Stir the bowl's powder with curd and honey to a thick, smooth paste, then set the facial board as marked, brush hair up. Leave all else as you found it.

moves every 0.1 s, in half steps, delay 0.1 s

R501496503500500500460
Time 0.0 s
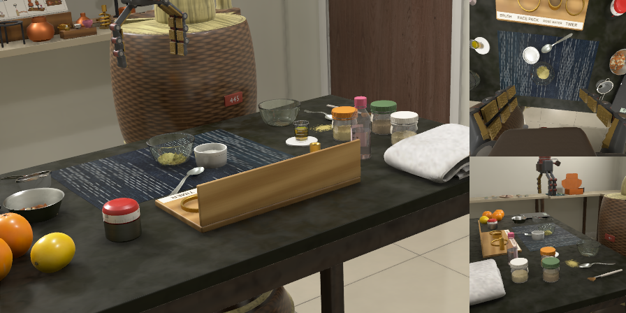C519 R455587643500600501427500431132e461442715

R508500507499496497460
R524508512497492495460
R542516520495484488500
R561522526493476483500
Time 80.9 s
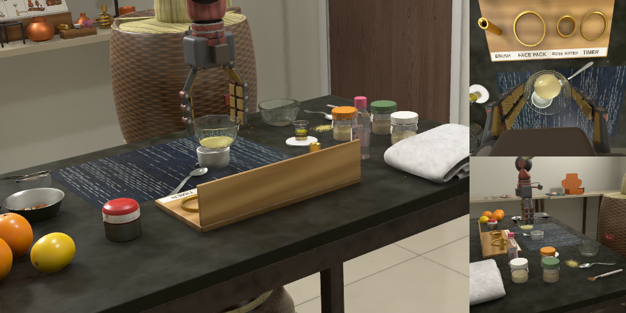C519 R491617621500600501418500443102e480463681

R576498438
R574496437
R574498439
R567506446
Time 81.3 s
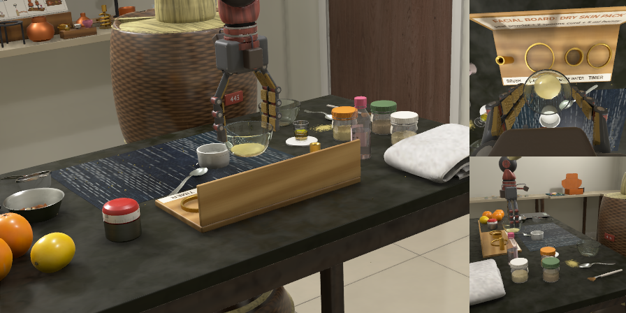C519 R506617608499600501417500444102e488471676

R556516457
R533530475
R514536488
R503526499
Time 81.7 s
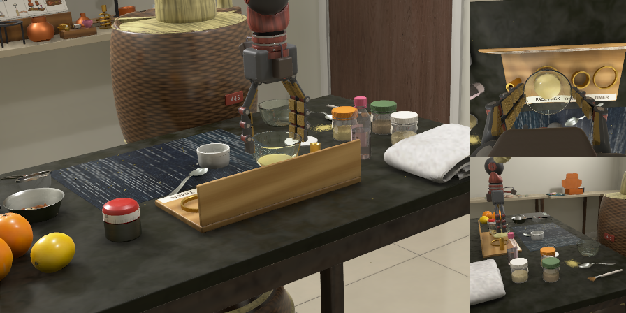C519 R516621600499600501418500443102e492478672

hold
hold
hold
hold
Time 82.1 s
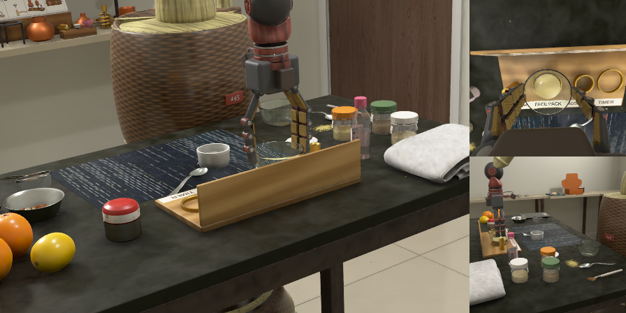C519 R516625599500600500418500443102e493480671

hold
hold
hold
hold
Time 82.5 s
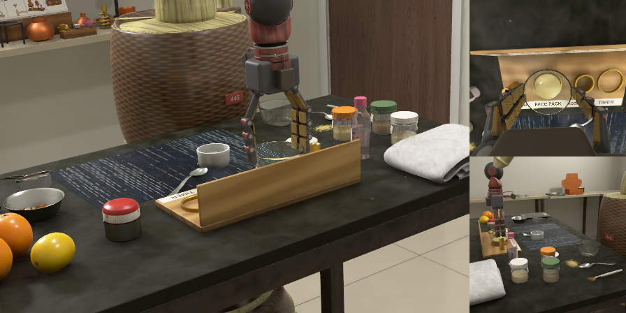C519 R516625599500600500418500443102e493481671

hold
hold
hold
hold
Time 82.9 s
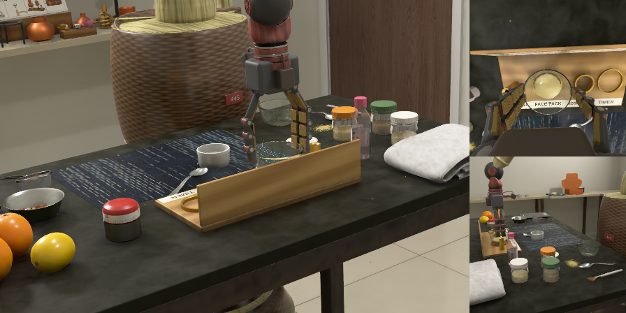C519 R516625599500600500418500443102e493480671

hold
hold
hold
hold
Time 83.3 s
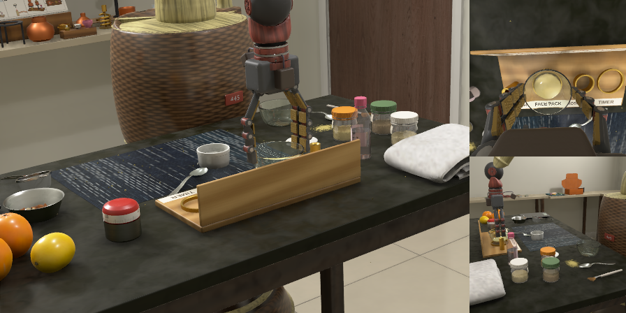C519 R516625599500600500418500443102e493480671

hold
hold
hold
hold
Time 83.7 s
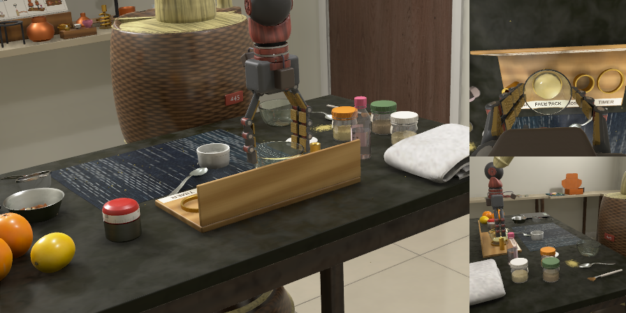C519 R516625599500600500418500443102e493480671

R502500501
R502506501
R502510501
R501510503
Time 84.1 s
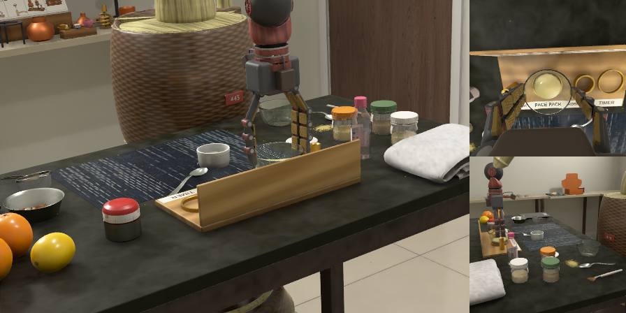C519 R516626599500600500418500443102e493482670

R501508503
R499506502
R499502502
hold
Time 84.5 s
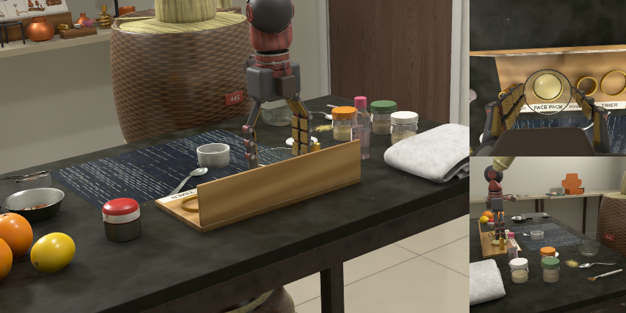C519 R517629599500600500418500443102e493483669

hold
R499500504500500500516
hold
hold
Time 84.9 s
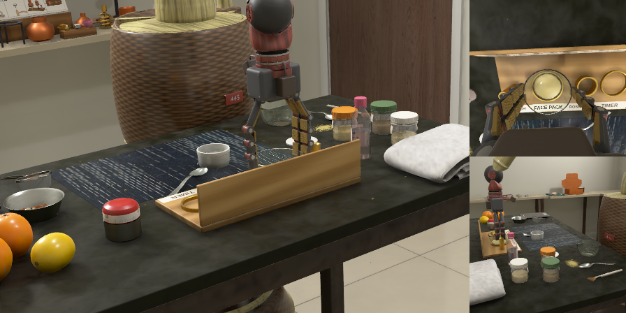C519 R517629599500600500417500443102e493483669

hold
hold
hold
hold
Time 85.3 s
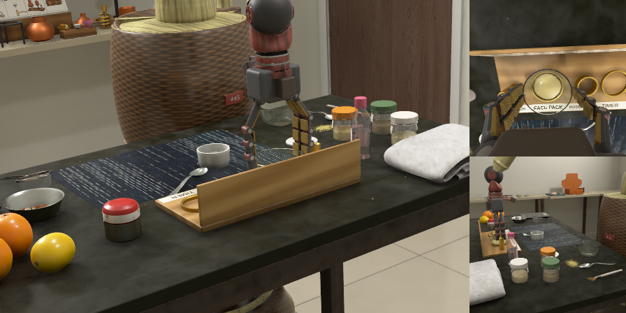C519 R516629599500600500417500443108e493484669

hold
R499480502
R497454501
R482434490498500499466
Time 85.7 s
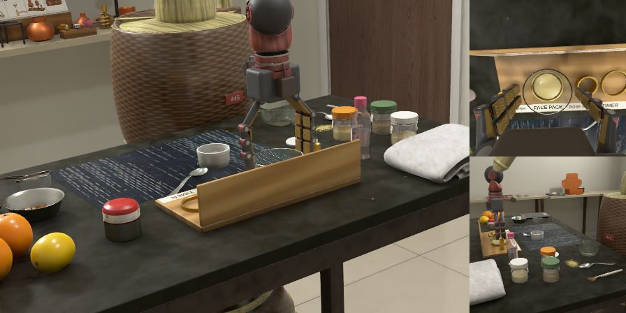C519 R516628599500600500417500443118e493483669

R455432475496500499500
R427450458497500497500
R411474445495500496500
R402494440495500496500
